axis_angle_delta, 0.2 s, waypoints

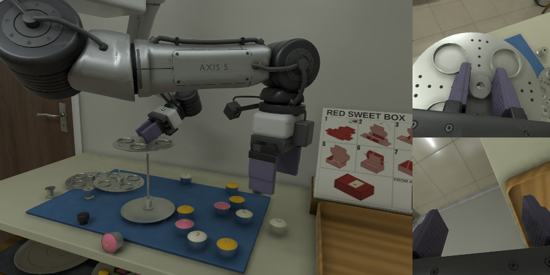R 517 26 266, 0 0 -100, 0 100 0, 94. L 76 144 244, -26 -81 -52, -95 31 0, 27. Base. Camera 676 -398 426, -56 80 -23, 81 58 4

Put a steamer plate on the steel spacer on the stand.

right position: 0.0 0.0 0.0
left position: 1.9 -0.7 -1.4; rotation: 0.13 -0.10 0.99 3.0; gripper: 2.1
base: 0.0 0.0 0.0
